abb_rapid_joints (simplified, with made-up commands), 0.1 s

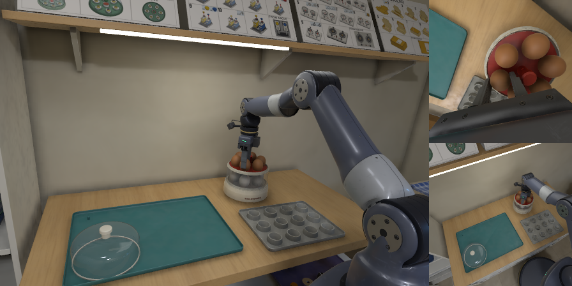R joints 16 59 44 0 77 -47, 655 -173 155, 0 0 -100, 51 -86 0, 42. Torso joints 572. Base. Camera -58 563 540, 75 -60 -29, -61 -79 7
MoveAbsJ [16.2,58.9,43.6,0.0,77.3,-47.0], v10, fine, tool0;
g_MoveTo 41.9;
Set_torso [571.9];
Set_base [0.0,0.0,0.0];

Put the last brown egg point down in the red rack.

MoveAbsJ [16.2,59.1,43.3,-0.1,77.4,-47.0], v20, fine, tool0;
g_MoveTo 56.9;
